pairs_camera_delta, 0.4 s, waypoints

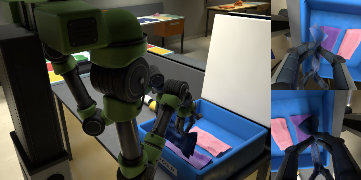R 213 184 1063, 0 92 40, -81 24 -53, 1, tips 0 -11 144, 12 7 146, -12 8 146. L 136 129 1156, 0 92 40, 81 -24 53, 2, tips 0 10 145, 12 -9 146, -12 -10 147. Base. Camera 1644, -4 -91 -42

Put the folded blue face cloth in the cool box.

R: position x=+8 y=+85 z=+33 rotation rx=-5.9 ry=-3.3 rz=+7.5 grip=-1 thumb thumb_x=+0 thumb_y=+22 thumb_z=-12 index index_x=+0 index_y=-18 index_z=-9 middle middle_x=+0 middle_y=-18 middle_z=-8 | L: position x=+6 y=+70 z=+21 rotation rx=-5.2 ry=-3.0 rz=+7.1 grip=-2 thumb thumb_x=+0 thumb_y=-25 thumb_z=-14 index index_x=+0 index_y=+20 index_z=-10 middle middle_x=+0 middle_y=+20 middle_z=-10 | base forward=+0 left=+0 turn_left=+0.0
